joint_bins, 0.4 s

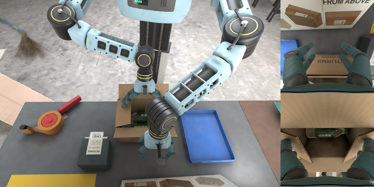R joints 73 11 -103 99 -128 74 171, 413 54 174, 29 8 -95, -27 96 0, 112, tips 18 -90 116, 19 90 116, -19 87 118, -19 -88 117. L joints 80 19 -106 60 -96 65 -30, 595 140 167, 13 4 -99, 27 -96 0, 67, tips 19 41 131, 19 -42 131, -19 -42 131, -19 42 131. Torso joints 841. Base. Camera 781 127 739, -59 -15 -79, -25 97 1

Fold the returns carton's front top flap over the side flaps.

120 128 133 125 122 131 124 255 128 129 128 128 128 128 128 128 128 128 128 128 141 145 133 166 139 148 142 154 128 128 128 128 128 128 128 128 128 128 128 128 127 128 128 128
